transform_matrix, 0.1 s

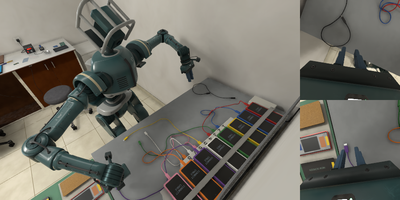R 336 -436 69, -33 13 -94, 35 94 1, 28. L 380 357 121, 34 -4 -94, -12 -99 0, 27. Base. Camera 660 -546 766, -45 60 -66, 85 52 -10
right matrix: -0.878 0.348 -0.328 0.336 0.323 0.938 0.130 -0.436 0.352 0.009 -0.936 0.069; gripper: 0.028
left matrix: 0.931 -0.121 0.344 0.380 -0.115 -0.993 -0.039 0.357 0.346 -0.003 -0.938 0.121; gripper: 0.027
base: 0.000 0.000 0.000

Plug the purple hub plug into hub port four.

right matrix: -0.887 0.330 -0.322 0.334 0.309 0.944 0.115 -0.445 0.342 0.002 -0.940 0.061
left matrix: 0.931 -0.121 0.343 0.380 -0.115 -0.993 -0.039 0.357 0.346 -0.004 -0.938 0.121
